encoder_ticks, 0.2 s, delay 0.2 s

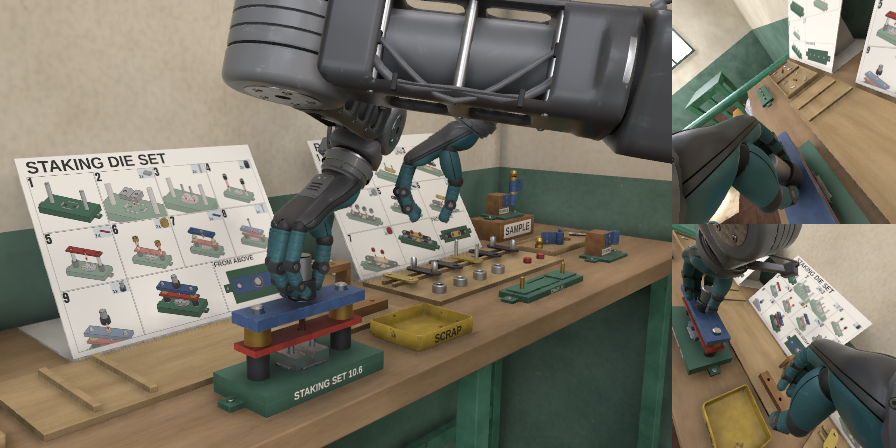R joints 78 23 -72 99 -120 74 -146, 549 43 185, 0 -1 -100, 78 62 -1, 28, tips 15 25 124, 21 68 125, 4 68 126, -12 69 122. L joints 103 44 -111 102 79 -109 149, 515 293 126, 0 -1 -100, 9 -100 1, 28, tips 16 -27 124, 21 -71 125, 4 -69 124, -12 -66 122. Torso joints 330. Base. Camera -165 759 354, 78 -60 -18, -61 -80 0
2937,2314,1224,3170,687,2885,392,28,15,25,124,21,68,125,4,68,126,-12,69,122,3217,2552,790,3207,2945,813,3744,28,16,-27,124,21,-71,125,4,-69,124,-12,-66,122,330,0,0,2048

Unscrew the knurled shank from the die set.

2937,2314,1224,3170,688,2885,391,28,15,25,125,21,68,125,4,69,126,-12,69,122,3269,2491,706,3117,3096,818,3904,33,15,-23,124,21,-74,125,4,-72,124,-12,-69,122,330,0,0,2048
